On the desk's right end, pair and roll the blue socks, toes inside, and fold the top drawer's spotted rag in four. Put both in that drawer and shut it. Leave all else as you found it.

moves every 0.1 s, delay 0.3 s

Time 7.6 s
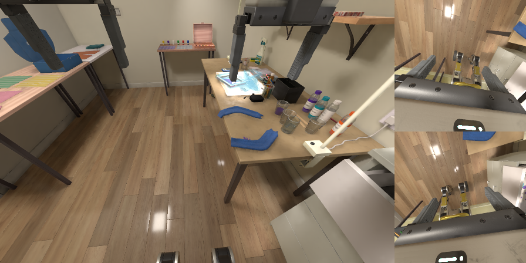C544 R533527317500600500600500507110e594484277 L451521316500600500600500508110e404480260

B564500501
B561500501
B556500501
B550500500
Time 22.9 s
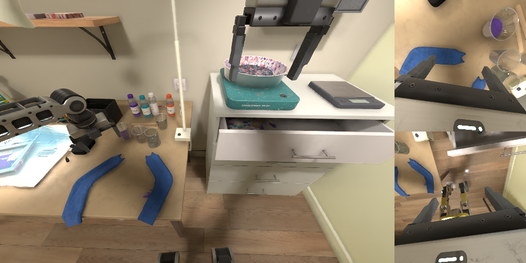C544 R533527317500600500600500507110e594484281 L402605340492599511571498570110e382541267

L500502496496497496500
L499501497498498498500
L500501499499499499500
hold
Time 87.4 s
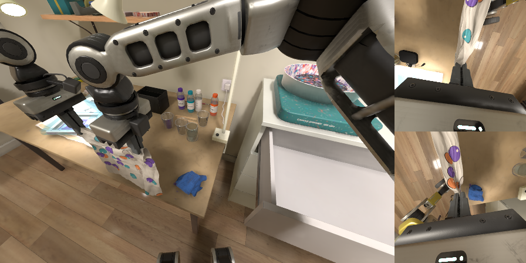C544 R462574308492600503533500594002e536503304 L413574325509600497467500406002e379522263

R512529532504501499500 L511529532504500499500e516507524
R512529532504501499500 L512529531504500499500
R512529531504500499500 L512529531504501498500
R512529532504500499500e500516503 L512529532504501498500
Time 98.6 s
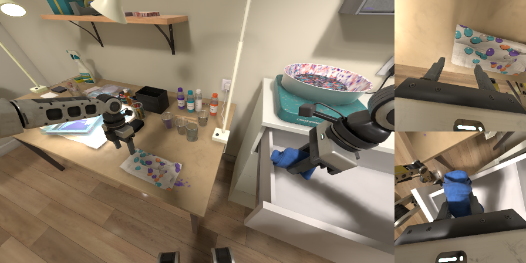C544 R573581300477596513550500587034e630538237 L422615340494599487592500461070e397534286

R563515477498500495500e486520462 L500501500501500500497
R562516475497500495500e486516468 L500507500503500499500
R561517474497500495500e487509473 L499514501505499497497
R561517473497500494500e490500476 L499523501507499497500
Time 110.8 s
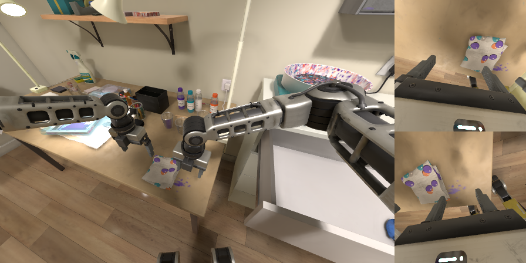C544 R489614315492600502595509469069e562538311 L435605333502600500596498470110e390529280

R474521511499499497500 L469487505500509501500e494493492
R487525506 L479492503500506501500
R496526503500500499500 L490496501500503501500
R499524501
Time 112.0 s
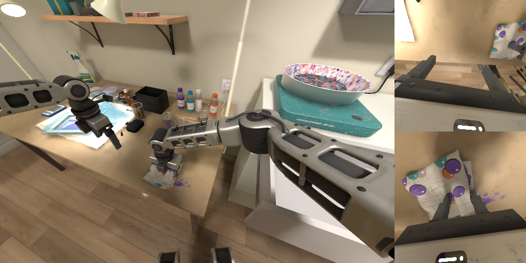C544 R470633323499600500596501471047e536552306 L414596336500600500587500451110e385526272

R495505501499500499490
R496505500499500499490
R496505500500500499490
R496505501500500499491
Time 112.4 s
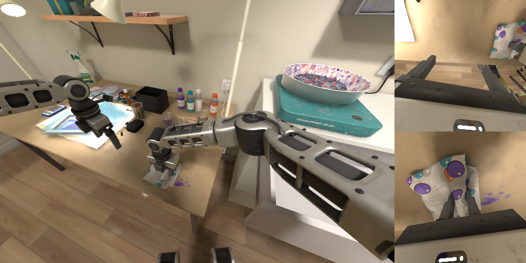C544 R467633324499600500596501471018e533553305 L414596336500600500587500451110e385526273

R495505501500500499491
R495506500500500500495
R496506500500500500495
hold
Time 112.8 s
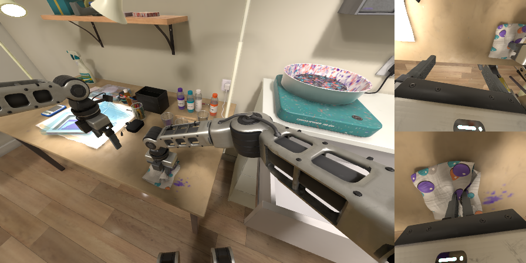C544 R466633324500600500596500471010e530553304 L414596336500600500587500451110e385526273

R500505500
hold
R500505500500500500490
hold
hold
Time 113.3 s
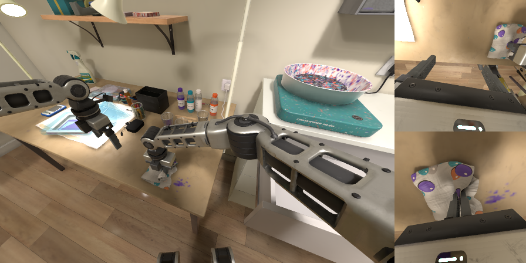C544 R465633324500600500596500471005e529553303 L414596336500600500587500451110e385526272

hold
hold
L500501501
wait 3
R504504499500500499513
R508503497499500498535
R510501497499500498500
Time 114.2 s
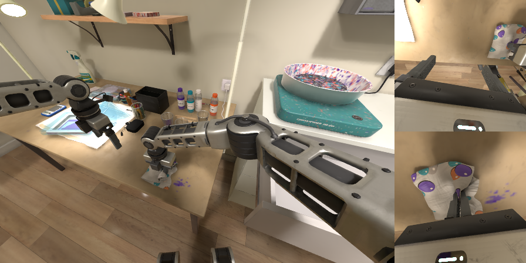C544 R465633324500600500596500471004e529553303 L414596337500600500587500451110e385526273

R511500497499500497521
R513499497499500496500
R512499497499500497506e506494504
R508500498500501500500
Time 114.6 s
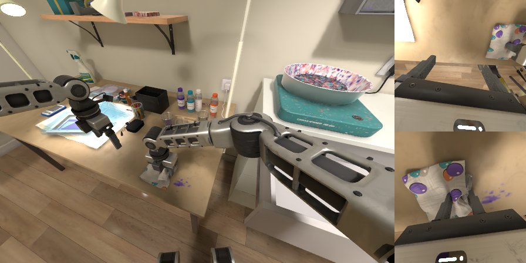C544 R468633323503600499596497471060e532553304 L414596336500600500587500451110e385526272

R505502498501501503500
R503502499502500505500
R501502500502500506500
R500503500501500506500
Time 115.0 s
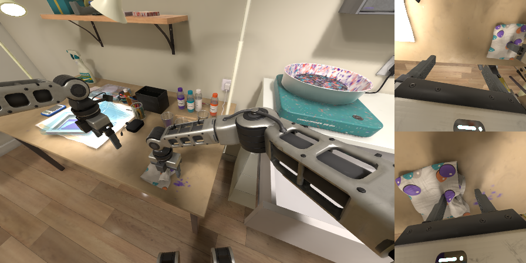C544 R472633322501600500596499471066e536551306 L414596336500600500587500451110e385526272

R500502499501500505500
hold
hold
R498502500500500501490
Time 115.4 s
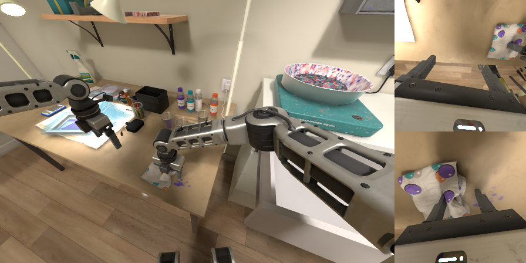C544 R472633322493600502595507471066e541551307 L414596336500600500587500451110e385526272

R495503501501500502478
R492503502501500503500
R490502503501500503490
R490503503501500504490
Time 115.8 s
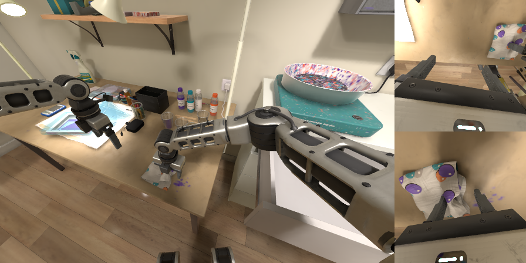C544 R472633322493600502595508471045e541551308 L414596336500600500587500451110e385526273

R491503503501500504490
R491503503501500504490
R491503503501500504490
R491503503501499504490
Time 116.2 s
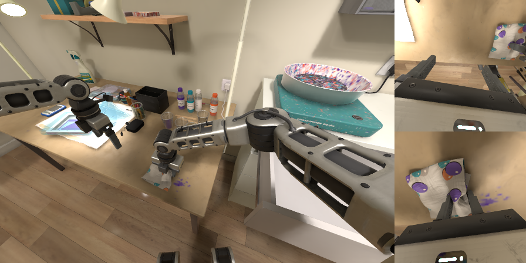C544 R469633323489599503595511471025e540552307 L414596336500600500587500451110e384526273

R492503502501499503492
R492502502501500502492
R493502502500500502495
R496502501500500501500
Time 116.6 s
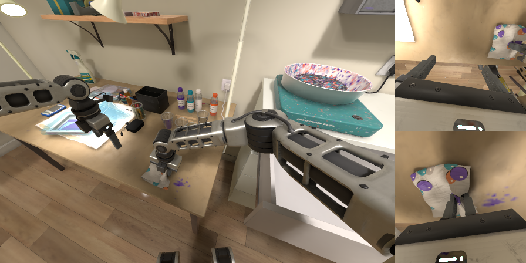C544 R465633324485599505595515472008e540553307 L414596336500600500587500451110e385526272

hold
hold
hold
hold
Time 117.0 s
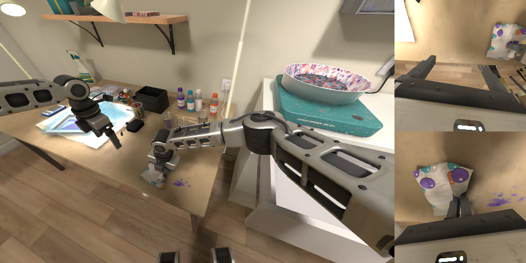C544 R464633324484599505594517471005e539553306 L414596336500600500587500451110e385526272

hold
R500493501500500499500
R500482501499500498500
R499468502499501496500e495478505
R500457503499501495500
R505451503498501495500
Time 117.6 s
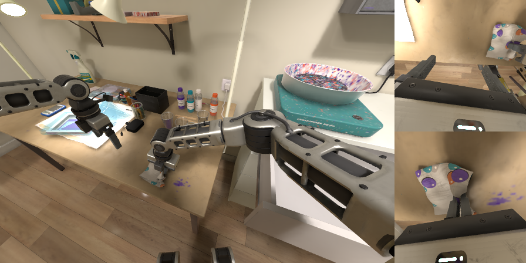C544 R464628324486599504595515471005e539551307 L414596336500600500587500451110e385526272

R512451502498502496500
R518453501499502497500 L500500500
R520458500499502498500e521473505
R517468500
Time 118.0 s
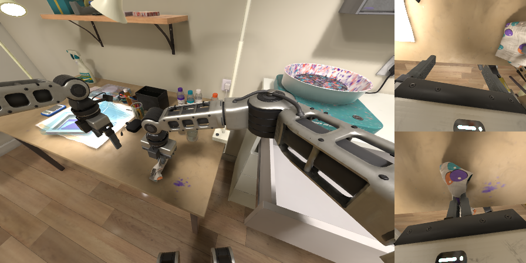C544 R466609326491600503595509469005e540539310 L414596336500600500587500451110e385526272

R512479500500501499500
R506490500
hold
hold
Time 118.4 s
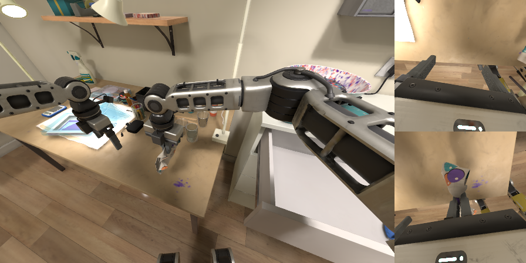C544 R474595326493600503594507466005e548532311 L414598336500600500587500451110e385526272

hold
hold
hold
hold
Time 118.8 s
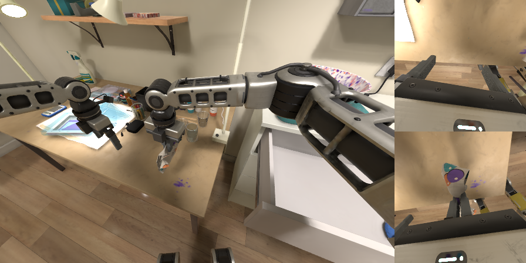C544 R474595326493600503594507466005e548531311 L414598336500600500587500451110e385526272

hold
hold
hold
hold
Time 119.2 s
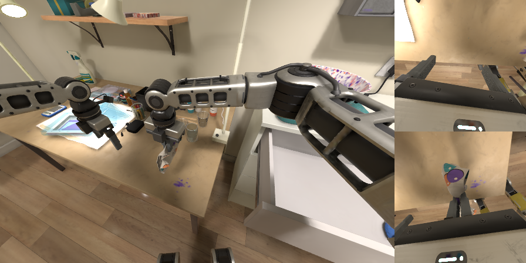C544 R474595326493600503594507466005e548531311 L414598336500600500587500451110e385526272

hold
hold
hold
hold
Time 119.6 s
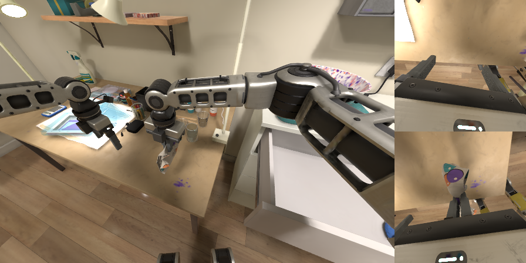C544 R474595326493600503594507466005e548531311 L414598336500600500587500451110e385526272

hold
hold
hold
R507495499
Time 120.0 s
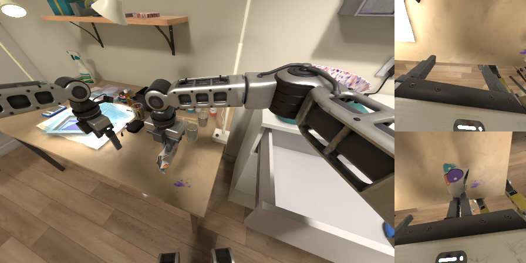C544 R474595326493600503594507466005e548531311 L414598336500600500587500451110e385526272

R517489498
R529482497500500501500
R538476496500500502500
R546472495
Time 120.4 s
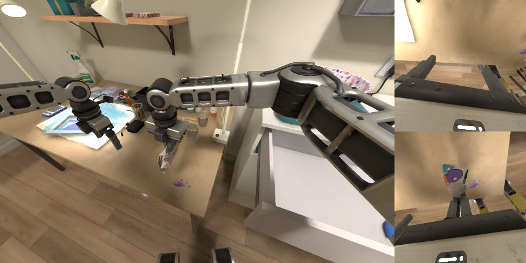C544 R477593325493600503594507466005e552530312 L414598336500600500587500451110e385526272

R550469494500500501500e554481489
R552468493500500502500
R554469492500500502500
R555473491501500502500
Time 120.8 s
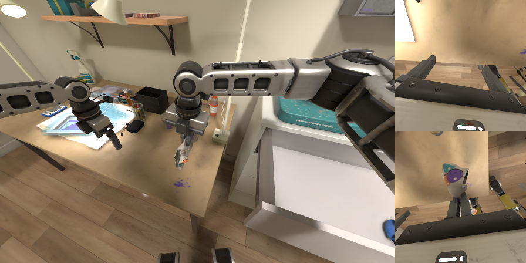C544 R499579323489599504594511467005e573523309 L414597336500600500587500451110e385526272

R556478489501500503500
R558484487501500504500
R559490485501500505500e556505450
R559495484501500505500
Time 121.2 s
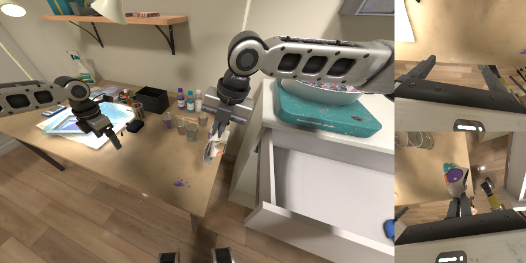C544 R521568320485599506593516467005e598520298 L414597336500600500587500451110e385526272

R559498483502500505500
R558499483502500505500
R558499483502500506500
R559499483502500506500
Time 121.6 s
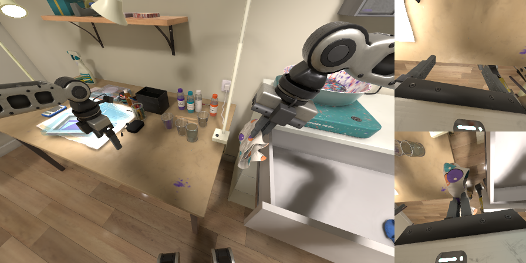C544 R550566312476597509591525467005e621525273 L414598336500600500587500451110e385526272

R559500483502500506500
R558501483502500506500
R556503483502500507500e497512444
R550514485503500508500e494512451
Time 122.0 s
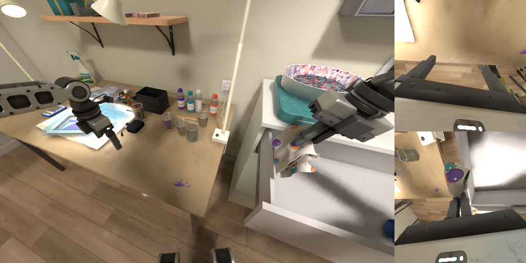C544 R573565305468594512589534468005e631530242 L414598336500600500587500451110e385526272

R541527488504500510500e492509459
R527538492504500511500e492508470
R515545496504500512500
R508549498505500512500
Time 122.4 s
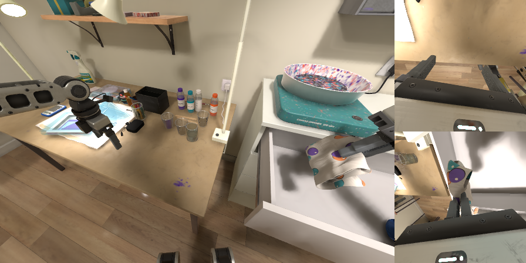C544 R595571299457589516583546470005e628534220 L414596336500600500587500451110e385526272

R507549498505500511500
R510545496504500508500
R515540494502500506500e501507505
R520535493e501507505
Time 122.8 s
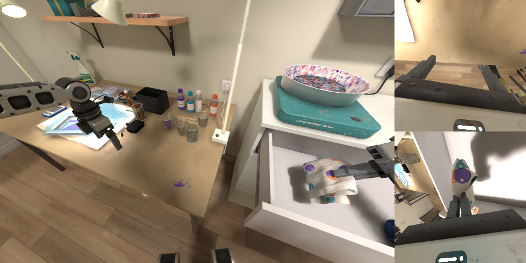C544 R600595297440577521573564474005e627537215 L414598336500600500587500451110e385527273

R523530493501500501500
R524528491
R524526491
R522523492
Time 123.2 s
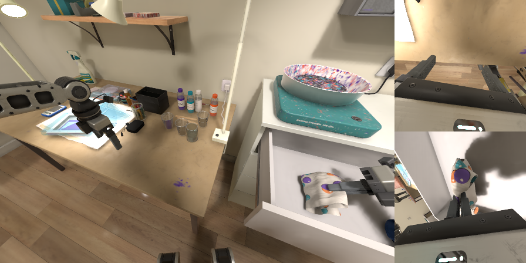C544 R608609294437574523570567475005e627539217 L414597336500600500587500451110e385526272

R519520493
R510518496
R501515500500500500513
R498507501
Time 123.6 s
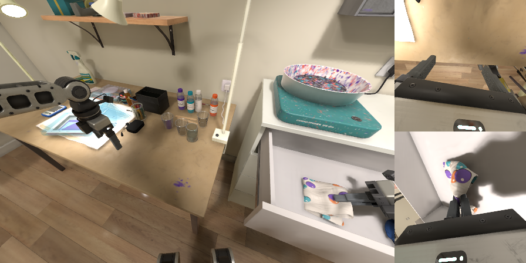C544 R618619291437574523570567475005e628541221 L414597336500600500587500451110e385526272

R499498500500500500525
R500494499
R501494499500500500513
R503491499
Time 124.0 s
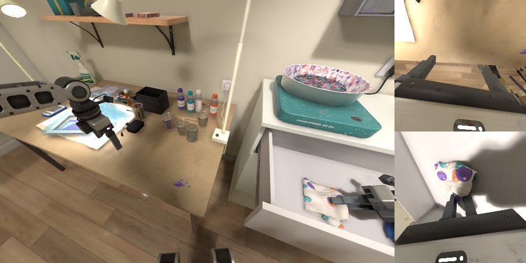C544 R618623291437575523570567475037e629541223 L414598336500600500587500451110e385526272

R506486498500500500504
R511478496499500497500
R512472495497500492511
R503473498493500484500e497489485
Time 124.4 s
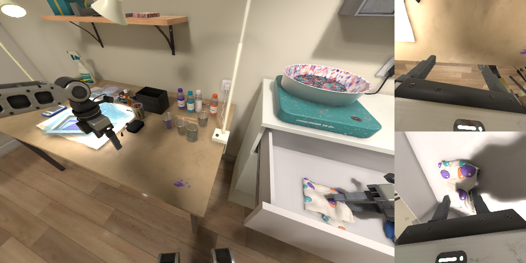C544 R620618290437575523570567475054e628540221 L414598336500600500587500451110e385526272

R494477502490500476511e498485489
R490479504490500473500e500485497
R491481504491500475504
R494485503494500481500
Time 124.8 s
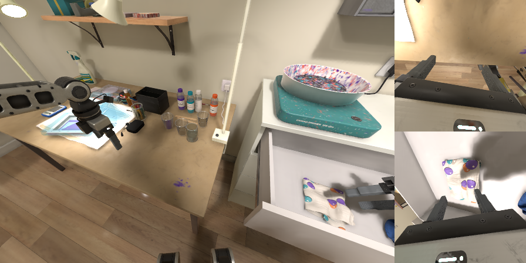C544 R621606289462591513586540469076e627535215 L414597336500600500587500451110e385526272

R496490502496500488500
R498495501497501494500
hold
R499500500500500500500
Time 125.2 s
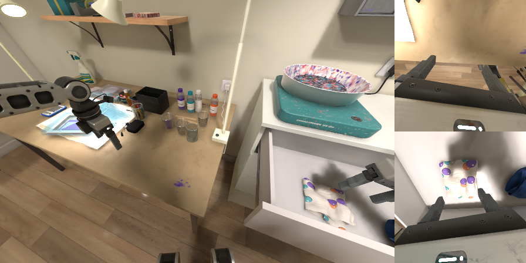C544 R618600290485599506593516467080e628531217 L414597336500600500587500451110e385526272

hold
R500500500
R499501500499500500488
R493506498496501499500
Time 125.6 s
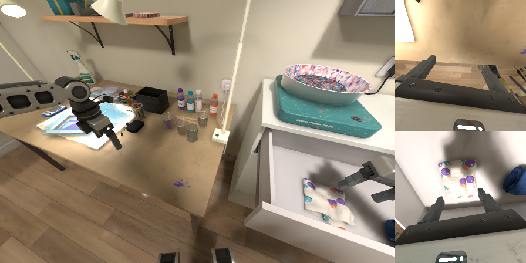C544 R618600291487599505593514466080e628531217 L414597336500600500587500451110e385526272

R486511496491502498472
R476518494484503497500
R468524491479504497472
R465528490477505496500
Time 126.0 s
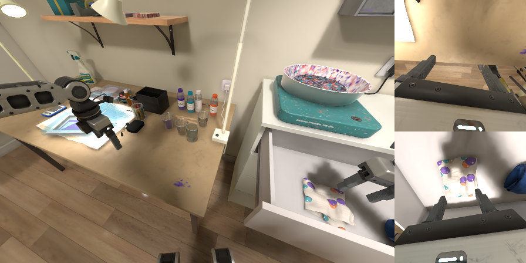C544 R615602290489599498593510464040e629530221 L414597336500600500587500451110e385526273

R468529491479505496497
R478528494486503497500
R490527497493502499500
R497524499
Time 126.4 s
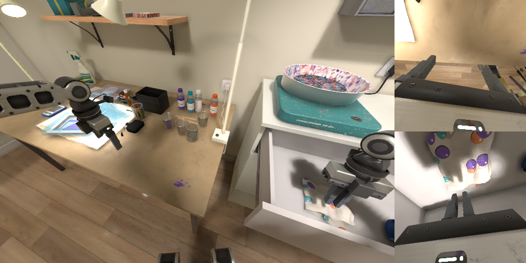C544 R599616285494593464590489457008e630532243 L414597336500600500587500451110e385526272

R500520499500500500517
R504512499501500502500
R507505497502500503531
R509501496503500504500
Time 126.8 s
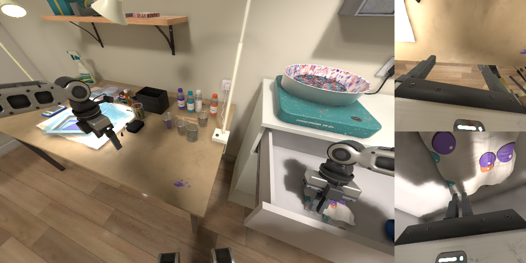C544 R598625285494592461589487457011e629535252 L414597336500600500587500451110e385526272

R509500495502500504517
R509500496502500504500
R509500496502500503519
R509500495501500502500
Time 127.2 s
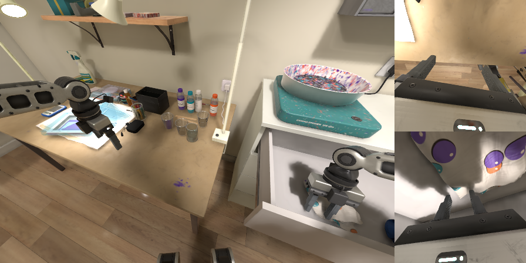C544 R602626283488593464590494456059e630534248 L414597336500600500587500451110e385526272

R509500495500500501519
R509500496
R509498496
R506488497501499501500
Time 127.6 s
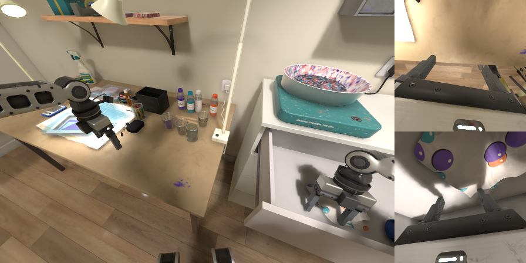C544 R605626281486593465590497456097e630533244 L414597336500600500587500451110e385526272

R503476500502498500500
R507465507506492499500
R514459513511486498494e500497473
R517459516514482497500e499499471
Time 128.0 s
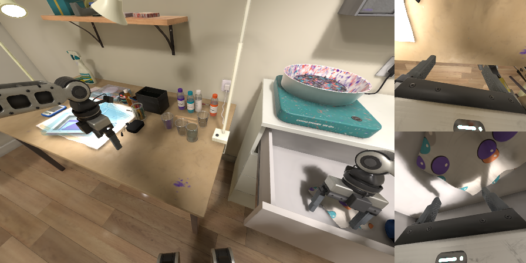C544 R608620280486593466590498457097e631531239 L414597336500600500587500451110e385526272

R518462517515481496500e498501475
R514471514513484497500e497500480
R509480510509489498500
R505490505504494499500
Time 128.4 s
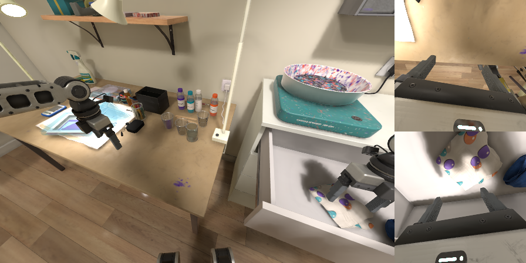C544 R616601288497599486599500484091e630530227 L414597336500600500587500451110e385526272

hold
hold
R500500500
R501499500500500500493
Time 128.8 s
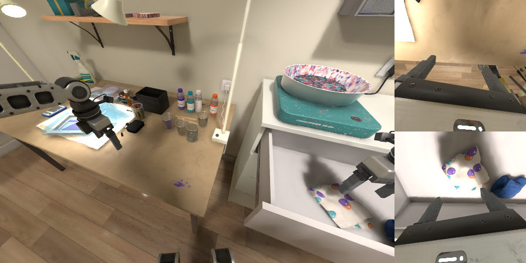C544 R617597289499600491600500492091e629530224 L414598336500600500587500451110e385526272

R505494496501496500500
R511486491502491500479
R519476484502485501500
R526468479503479501484
R532463473504475500500
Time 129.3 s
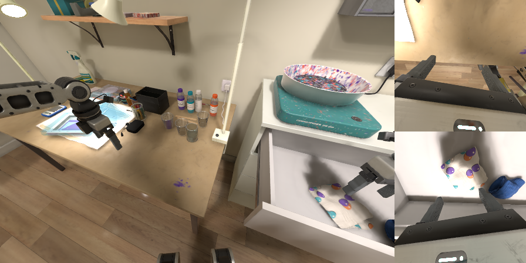C544 R621593287500600493600500502070e629530220 L414598336500600500587500451110e385526272

R534464467505473500489e484503463
R536472460505473499500e481506461
R536482453504474497492e477506461
R535492449504477496500
